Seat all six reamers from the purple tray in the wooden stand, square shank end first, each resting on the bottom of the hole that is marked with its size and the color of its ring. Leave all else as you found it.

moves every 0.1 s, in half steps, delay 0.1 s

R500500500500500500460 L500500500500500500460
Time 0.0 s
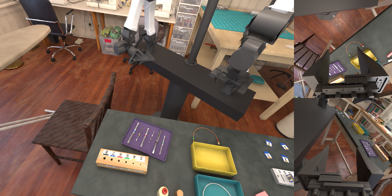C546 R516601425569524432444458429075 L590585354500600501572501430075

R501500498496498505460 L498500499500500500460
R499500497492496512460 L495502496497498501460
R499502493483494523479 L473506474490492502471
R496502489475490534500 L441514439479484508500
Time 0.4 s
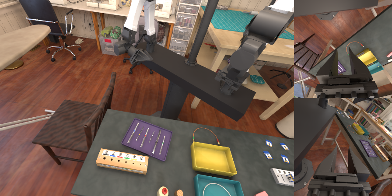C546 R516601425569524432445456429028 L590585354500600501572501430020

R493502483468488544500 L406524409469476510500
R492502480460484552500 L375532390464472514500
R489500477455482556500 L362540386464472516500
R490500475455482556500 L359546391466472515500
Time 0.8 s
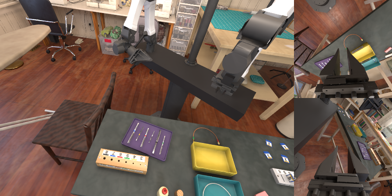C546 R516601423569526432458439433028 L578590343498599490578496438020

R488502474455482556500 L360552398468472516500
R488502474455482556500 L363556406470472517500
R488500474455482556500 L361558414472472518500
R484500473455482556500 L362560419472472518500
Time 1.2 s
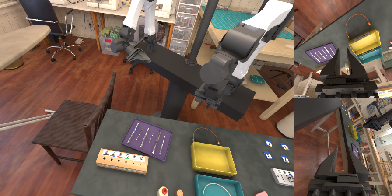C546 R514601420568529433478421444028 L560598331494598479584493447020

R484498473455482556500 L359564424473472520500
R481498469455482556500 L359570429473472520500
R481498469455482556500 L363576435474474521500
R481496466455482556500 L367580439476474522500
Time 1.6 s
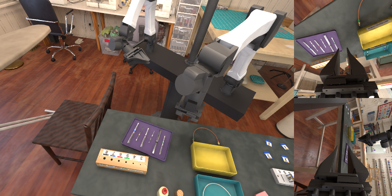C546 R513601417567531433499409458028 L542608322491594468590494457020

R481494465454482555500 L375580447479476521500
R480492462454482555500 L386580457482478520500
R480490459454482555500 L408570470487484514500
R480488459454482555500 L434558484492492507500
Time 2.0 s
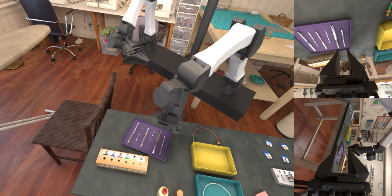C546 R511601413566532432521405475028 L527620317487591461594498465020

R478486458453482557500 L460542492
R475484459453482557500 L476524495
R473482458453482557500
R474480457454482555500
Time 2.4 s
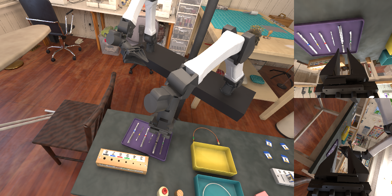C546 R509600409564534431542409495028 L523624316487591460594499466020

R473476454454482555500
R474476452454482555500
R474472452452482555500
R475468450452482555500
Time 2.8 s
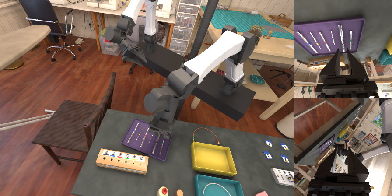C546 R506598404563535430559421515028 L523624316487591460594499466020

R475466450452482555500
R471462449451482556500
R470470446452482555500
R470482442455484554500
